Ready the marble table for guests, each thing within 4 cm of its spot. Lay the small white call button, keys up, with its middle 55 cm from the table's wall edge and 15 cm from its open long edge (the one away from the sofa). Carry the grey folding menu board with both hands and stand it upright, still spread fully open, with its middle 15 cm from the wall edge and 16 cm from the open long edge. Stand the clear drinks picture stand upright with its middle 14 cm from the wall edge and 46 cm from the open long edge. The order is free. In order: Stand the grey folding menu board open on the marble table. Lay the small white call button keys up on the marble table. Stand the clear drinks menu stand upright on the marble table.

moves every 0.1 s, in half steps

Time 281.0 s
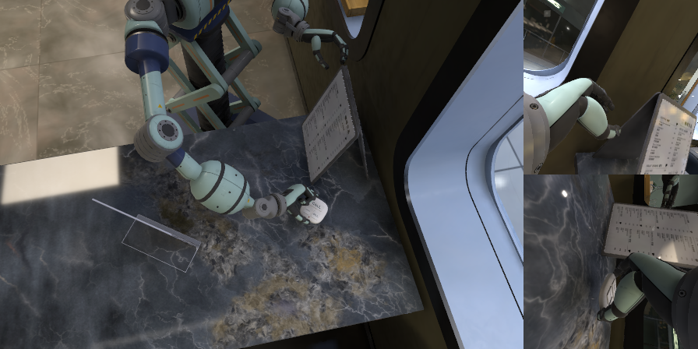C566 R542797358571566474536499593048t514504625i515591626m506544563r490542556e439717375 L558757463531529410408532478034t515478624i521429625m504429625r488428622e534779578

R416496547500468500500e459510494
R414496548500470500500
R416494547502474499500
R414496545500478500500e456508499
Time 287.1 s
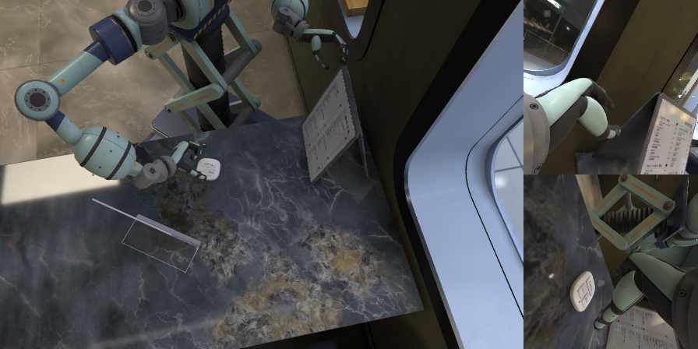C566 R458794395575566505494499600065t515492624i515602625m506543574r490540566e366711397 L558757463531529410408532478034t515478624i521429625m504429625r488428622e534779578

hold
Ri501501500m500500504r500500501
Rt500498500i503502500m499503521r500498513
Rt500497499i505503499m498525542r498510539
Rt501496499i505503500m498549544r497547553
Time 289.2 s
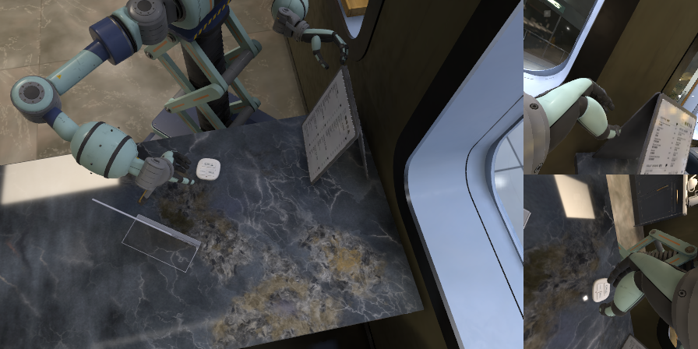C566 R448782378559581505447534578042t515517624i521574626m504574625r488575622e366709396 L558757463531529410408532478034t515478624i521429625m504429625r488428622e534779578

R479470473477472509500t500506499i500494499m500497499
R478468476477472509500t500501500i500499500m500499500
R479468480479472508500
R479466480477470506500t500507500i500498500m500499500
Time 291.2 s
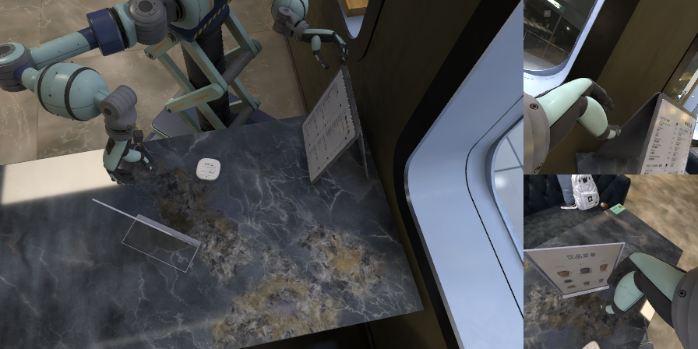C566 R426738359540592495420532449038t515521624i521573625m504573625r488574621e353699413 L558757463531529410408532478034t515478624i521429625m504429625r488428622e534779578

R483460465482468503500
R486464459482468503500
R487466453482466503500
R488468448480466502500
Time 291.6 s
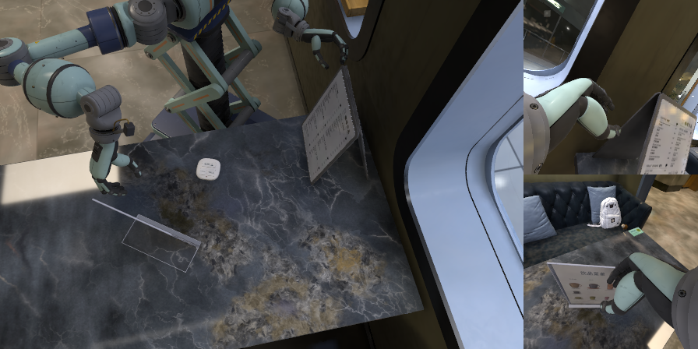C566 R423730349539592493436521427038t515521624i521573625m504573625r488574621e350699417 L558757463531529410408532478034t515478624i521429625m504429625r488428622e534779578

R487472443480468502500
R487476439481468501500e511508480
R489478439481470501500e513510476
R491484452484478501500e517512471
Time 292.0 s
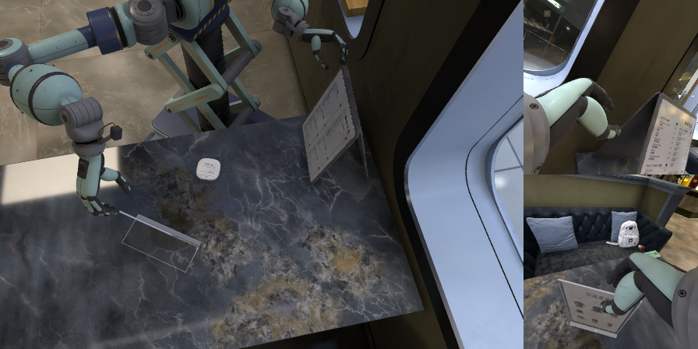C566 R421725336539591489454509412038t515521624i521573625m504574625r488574621e350701418 L558757463531529410408532478034t515478624i521429625m504429625r488428622e534779578

R494490467488486501500e518508470
R496494483e516500474
R498498497497498500500
R497498502
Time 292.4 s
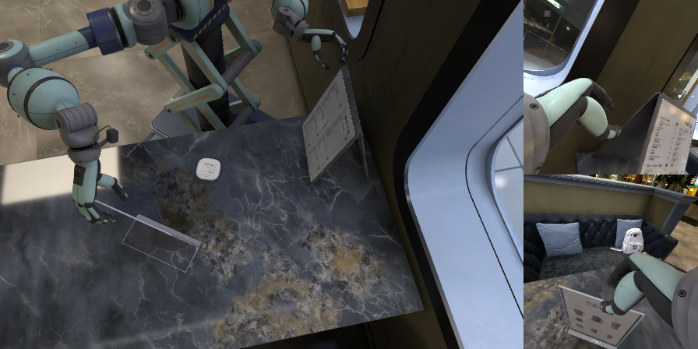C566 R421724332539591487458505409038t515521624i521573625m504573625r488574621e350702417 L558757463531529410408532478034t515478624i521429625m504429625r488428622e534779578

hold
hold
hold
R497500502
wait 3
R501520502t500503500i500496500m500497500r500497500
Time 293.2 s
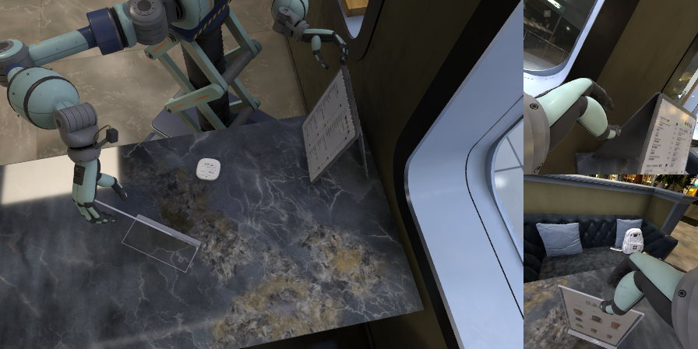C566 R421724332540591487458505409038t515521624i521573625m504573625r488574622e350702417 L558757463531529410408532478034t515478624i521429625m504429625r488428622e534779578

R507542503t500505500i500495500m500495500r500495500
R511556502i500495500m500495500
R514562502t500504500i500495500m500495500r500495500
R511554502t500504500i500495500m500495500r500495500
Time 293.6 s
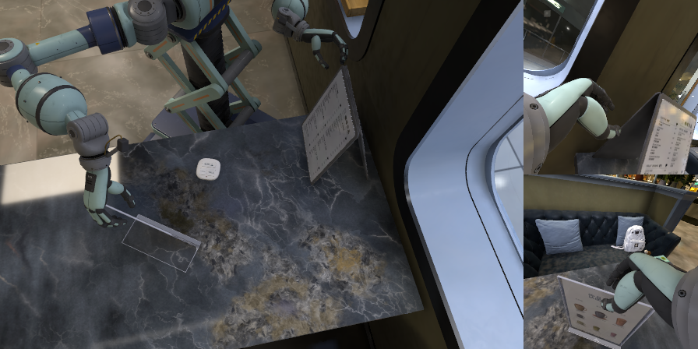C566 R424736332540591487458505409027t515525624i521567625m504568625r488568622e350701418 L558757463531529410408532478034t515478624i521429625m504429625r488428622e534779578

R507540503t500504500i500495500m500495500r500495500e517510471
R502522503t500504500i500495500m500495500r500495500e518510470
Rt500504500i500495500m500495500r500495500e516502474
Rt500504500i500494500m500495500r500495500
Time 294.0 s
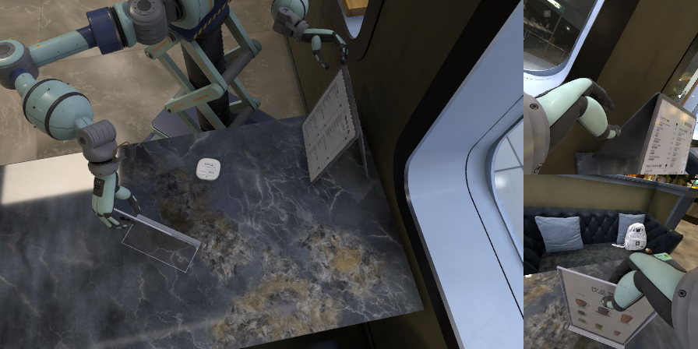C566 R425742332539591487458505409016t515530624i521561626m504561625r488562622e350702417 L558757463531529410408532478034t515478624i521429625m504429625r488428622e534779578

Rt500504500i500494500m500495500r500495500
Rt500504500i500494500m500495500r500495500
Rt500504500i500499499m500495500r500495500
Rt500504500m500495500r500495500
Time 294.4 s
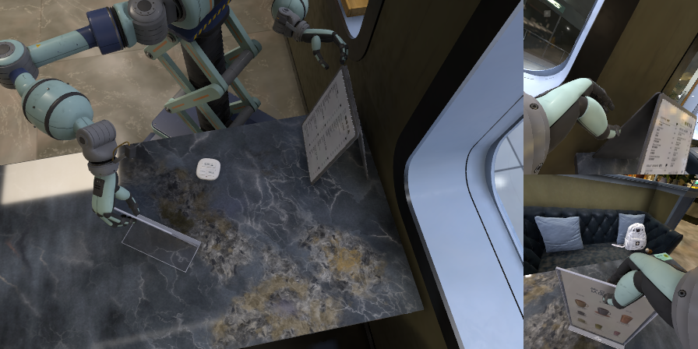C566 R425742332539591487458505409005t515535624i521555626m504555625r488556622e350702417 L558757463531529410408532478034t515478624i521429625m504429625r488428622e534779578

Rt500505500m500495500r500495500
Rt500505500m500500499
Rt501510497i500495499m500497498r500498499
R498498501502500499500t502520491i500489496m500494496r500496498
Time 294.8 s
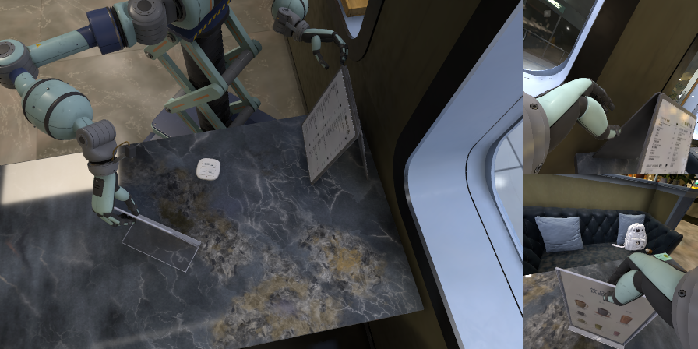C566 R425741332539591487458505409002t515538625i521556625m504554626r487553623e350702417 L558757463531529410408532478034t515478624i521429625m504429625r488428622e534779578

Rt503527487i499486494m501490495r501494497
hold
Ri499486494
Rm500491496
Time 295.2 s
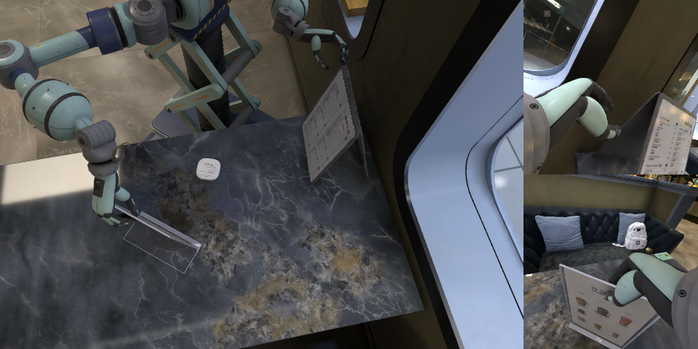C566 R425742332540591488459506409000t516540624i521554624m505553625r488551621e350702417 L558757463531529410408532478034t515478624i521429625m504429625r488428622e534779578

hold
R496494501r500497498
hold
hold
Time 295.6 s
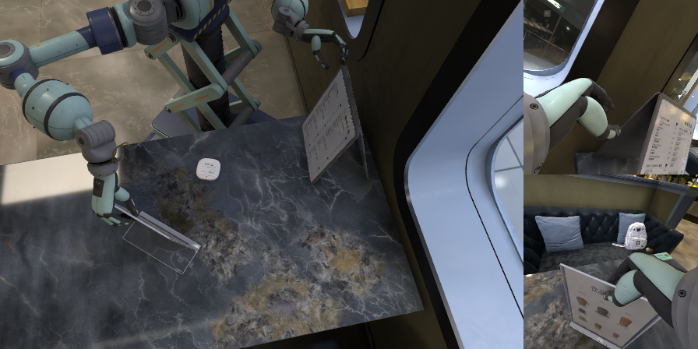C566 R425741332540591488459506409000t516539624i522554625m504552625r488551621e350702417 L558757463531529410408532478034t515478624i521429625m504429625r488428622e534779578

hold
R499474508
R506456513500498500500
R535460512500490500500
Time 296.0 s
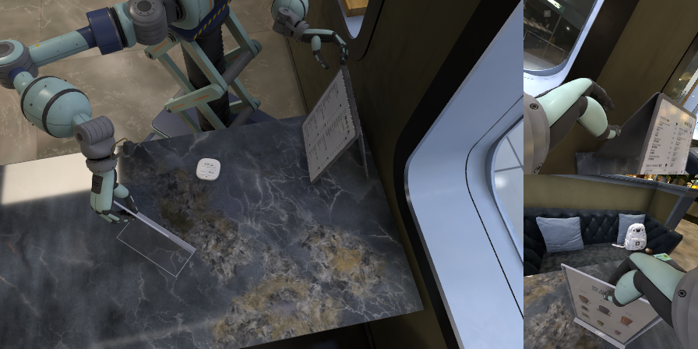C566 R425738333540591488458506409000t516539624i522554625m504552625r487551620e350702417 L558757463531529410408532478034t515478624i521429625m504429625r488428622e534779578

R567472509500482500500t502526488r501499500
R587484505500478500500
R594494502500476500500e563514419
R596498504499476498500
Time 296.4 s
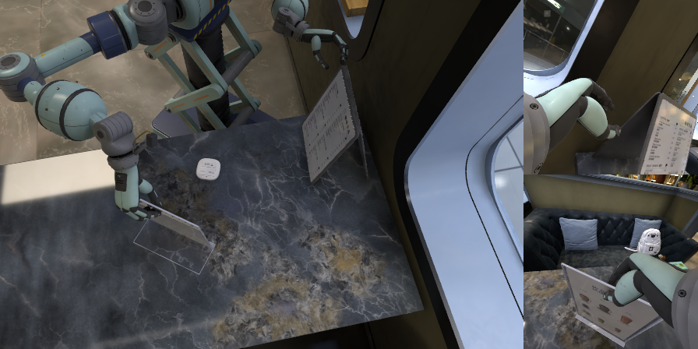C566 R444734334541591494474505404000t516539624i522554625m504552625r488551621e357703406 L558757463531529410408532478034t515478624i521429625m504429625r488428622e534779578

R595496507499478498500
R595496507500480500500
R597496506502480499500
R597498506500482497500
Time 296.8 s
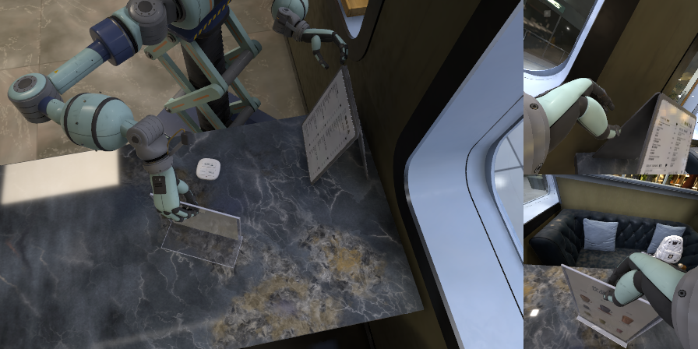C566 R466733335541591501489506401000t516539624i522554625m504552625r488551621e370705393 L558757463531529410408532478034t515478624i521429625m504429625r488428622e534779578

R597498506499482498500
R595496507499484498500
R592496506500484500500
R594496505500484500500e603518452
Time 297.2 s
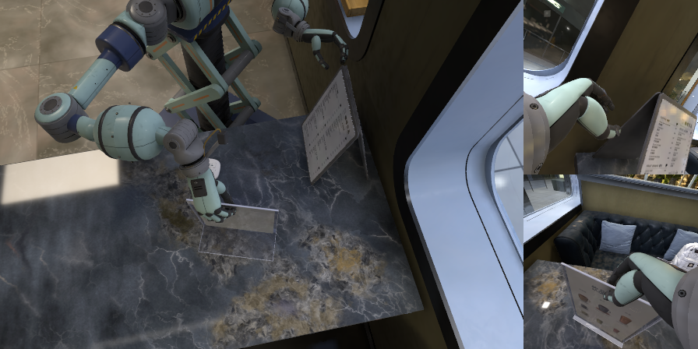C566 R485734336541591505501506400000t516539624i522554625m504552625r488551621e386709383 L558757463531529410408532478034t515478624i521429625m504429625r488428622e534779578

R595496507499486498500e605512458
R596496509499486498500
R596496509499486498500
R595496507500488497500
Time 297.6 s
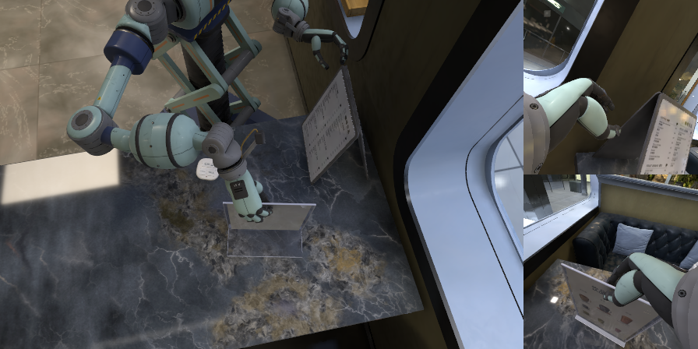C566 R510734337540591511514506401000t516539624i522554625m504552625r488551621e405711376 L558757463531529410408532478034t515478624i521429625m504429625r488428622e534779578

R595496507500488497500
R595496507500490500500
R595496510500490500500
R595496510499492498500
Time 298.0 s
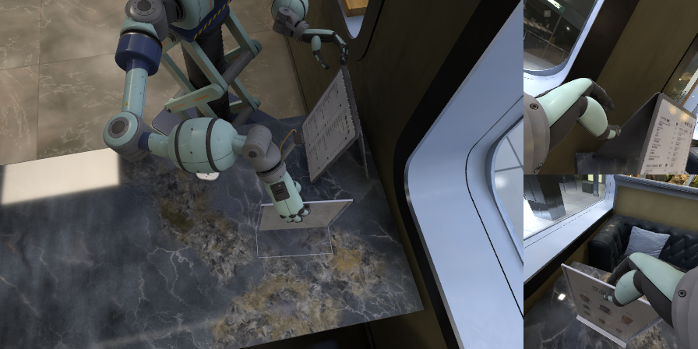C566 R532734337539591515522506403000t516539624i522554625m504552625r488551621e426712374 L558757463531529410408532478034t515478624i521429625m504429625r488428622e534779578

R595496510499492498500
R593496508499494498500
R593496508499496498500
R593496511499496498500
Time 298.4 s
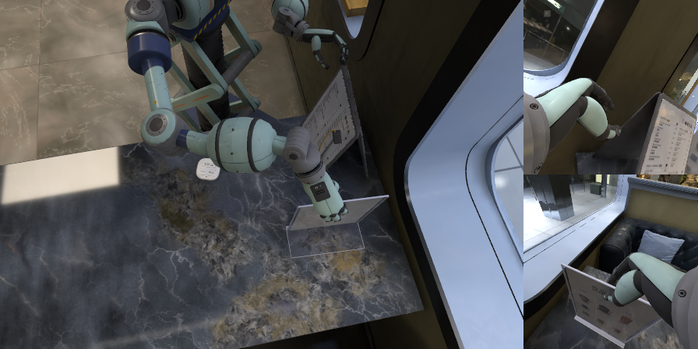C566 R553734338538591516527506404000t516539624i522554625m504552625r488551621e447711377 L558757463531529410408532478034t515478624i521429625m504429625r488428622e534779578

R591496512499496498500
R571506511
R548514510
R521522505
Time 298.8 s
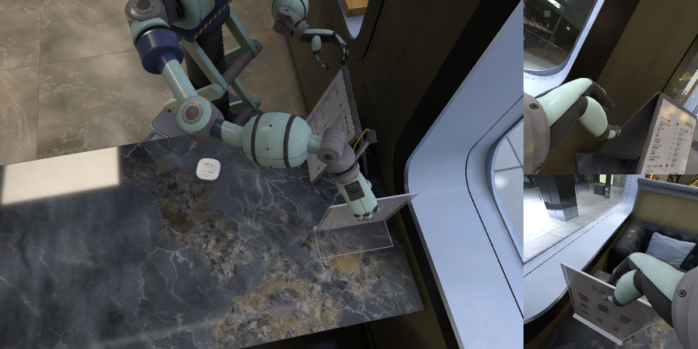C566 R571736340538591517529506404000t516539624i522554625m504552625r488551621e465709384 L558757463531529410408532478034t515478624i521429625m504429625r488428622e534779578

R501524502
R495522496t501526488i498486494
R497516492
R496516498
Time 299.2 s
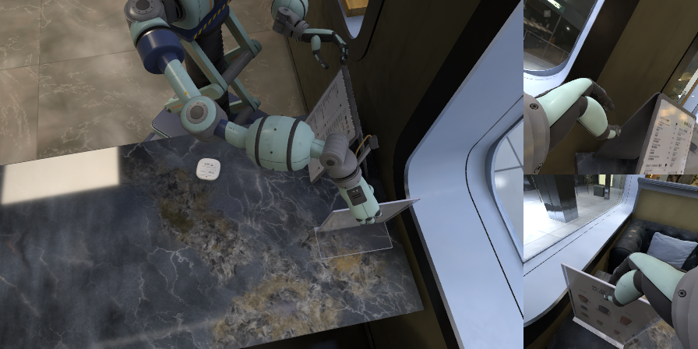C566 R572740338539591516529505404000t516539624i520554625m504552625r488551621e467711385 L558757463531529410408532478034t515478624i521429625m504429625r488428622e534779578

hold
hold
hold
R495516506t500520492i500489495m501494497r500499500
R495518506t500507498i500496499m500498499r500499500
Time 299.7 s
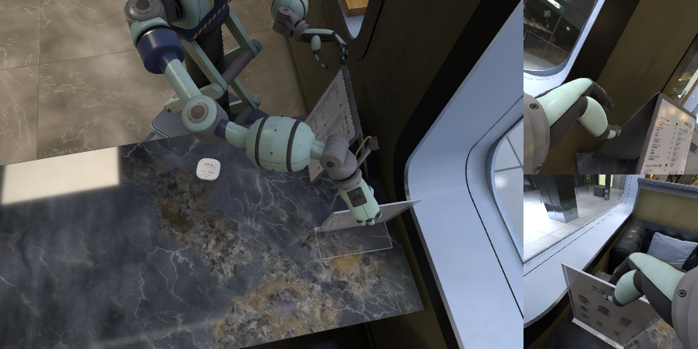C566 R572740338539591516529505404000t516539624i520554625m504552625r488551621e467711385 L558757463531529410408532478034t515478624i521429625m504429625r488428622e534779578

Rt500499500i500501500m499500500r500501500
Rm500501500
Rt499499500i500501500m500501500r500501500
Rr500502500
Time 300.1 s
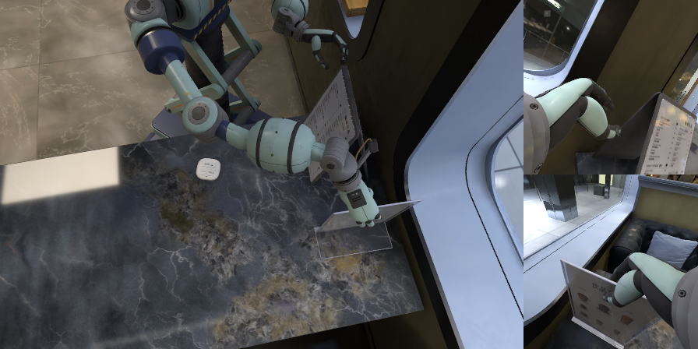C566 R572742338538591517529505404003t516537624i520556625m504554625r488552621e467712385 L558757463531529410408532478034t515478624i521429625m504429625r488428622e534779578

Rt500498500i500503500m500503500r500503500
Rt500493500i500507500m500509500r500509500
Rt499490500i500512500m500513500r500509500
Rt499489500i500515500m500512500r500510500
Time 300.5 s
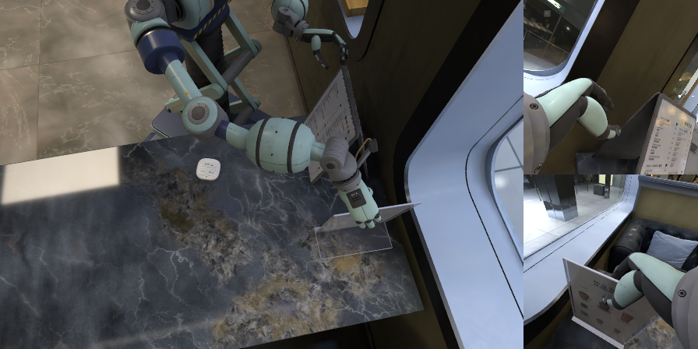C566 R572742338538591517529505404012t516533624i520562625m504560625r488558621e467712385 L558757463531529410408532478034t515478624i521429625m504429625r488428622e534779578

Rt499491500i501514499m500509500r499511500
Ri501507500r499510500
Rt500497500i500499500r500506501
R495494503i500495501
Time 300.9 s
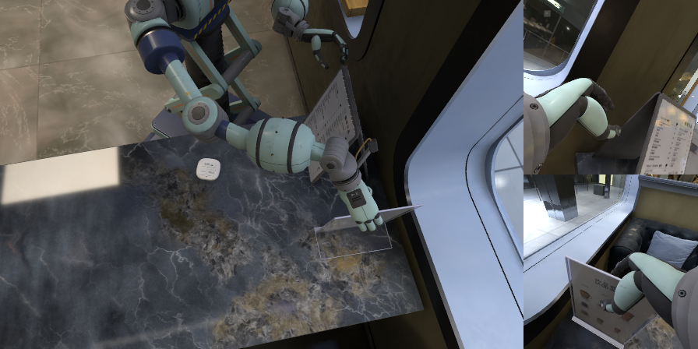C566 R572742338538591517529505404035t515523624i521575625m504571625r487572621e467712385 L558757463531529410408532478034t515478624i521429625m504429625r488428622e534779578

R491476501
R486454498
R483428493
R480412489
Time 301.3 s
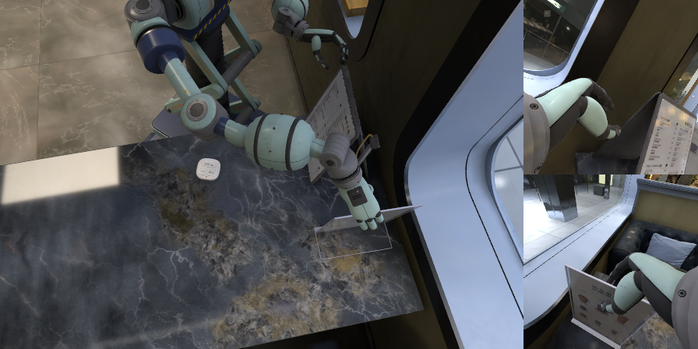C566 R571733336538591517529505404034t515522624i521571626m504571625r488572622e467707385 L558757463531529410408532478034t515478624i521429625m504429625r488428622e534779578

R484402491495500496500
R487402495488500494500
R489402495485500493500
R491410497485500493500
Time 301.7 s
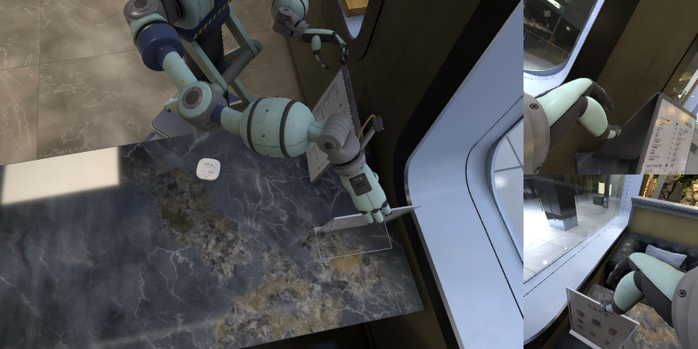C566 R569712333541590510529498404034t515522624i521571626m504571625r488572622e467697386 L558757463531529410408532478034t515478624i521429625m504429625r488428622e534779578

R493430500488500494500
R494454502492500496500
R495478503
hold
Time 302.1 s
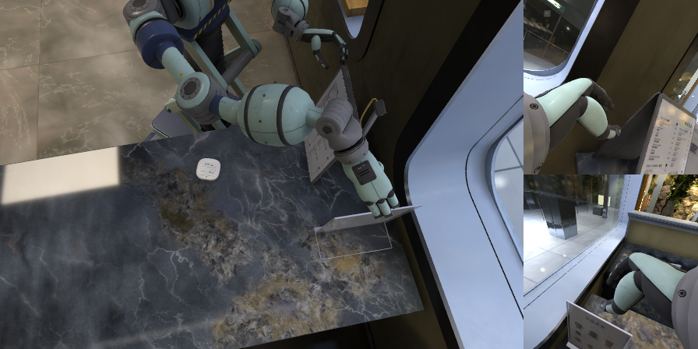C566 R569701332544590505528491405034t515522624i521571626m504571625r488572622e467692387 L558757463531529410408532478034t515478624i521429625m504429625r488428622e534779578

hold
hold
hold
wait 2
R495502506
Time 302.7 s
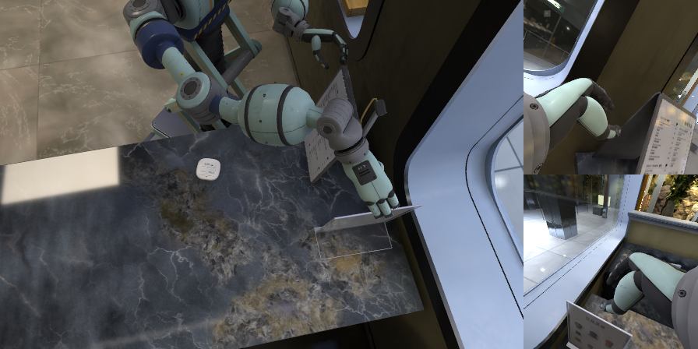C566 R569701332544590505528491405034t515522624i521571626m504571625r488572622e467692387 L558757463531529410408532478034t515478624i521429625m504429625r488428622e534779578

hold
hold
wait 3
R492500506
hold
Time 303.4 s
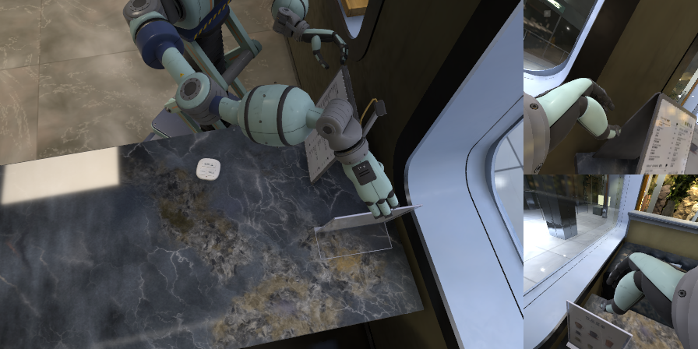C566 R568701332544590505528491405034t515522624i521571626m504571625r488572622e467692387 L558757463531529410408532478034t515478624i521429625m504429625r488428622e534779578

hold
R495498506
hold
hold
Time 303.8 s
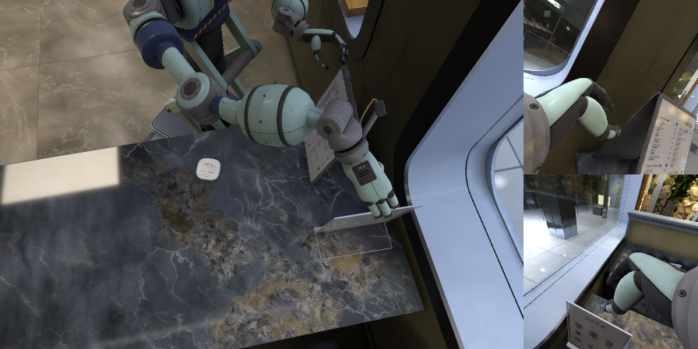C566 R569701332544590505528491405034t515522624i521571626m504571625r488572622e467692387 L558757463531529410408532478034t515478624i521429625m504429625r488428622e534779578

hold
hold
hold
hold
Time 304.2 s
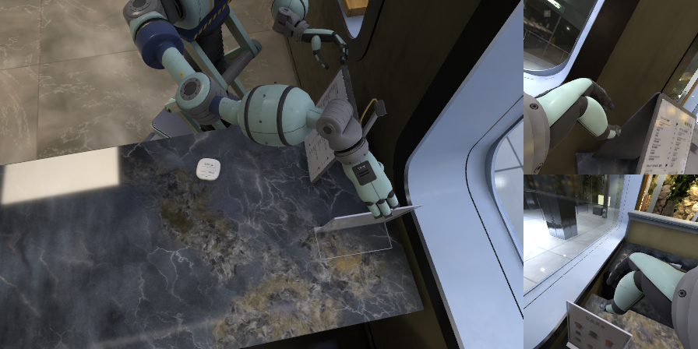C566 R569701332544590505528491405034t515522624i521571626m504571625r488572622e467692387 L558757463531529410408532478034t515478624i521429625m504429625r488428622e534779578

done
